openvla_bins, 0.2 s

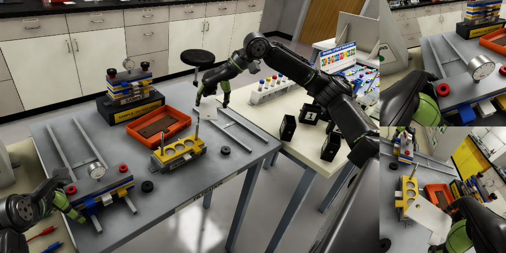R 72 -75 811, -7 80 60, -100 -7 -3, 49, tips 15 4 125, 15 92 126, 6 45 63, -10 42 56, -22 41 51. L -290 192 621, 34 53 78, 61 50 -61, 70, tips 15 12 123, 15 -104 124, 7 -43 74, -10 -40 66, -22 -39 59. Camera 564, 7 -80 -59

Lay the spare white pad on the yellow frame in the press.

120 133 116 125 152 145 89 128 128 128 128 128 128 128 128 128 128 128 128 128 128 128 128 128 128 128 128 128 187 128 128 128 128 128 128 128 128 128 128 128 128 128 128 128
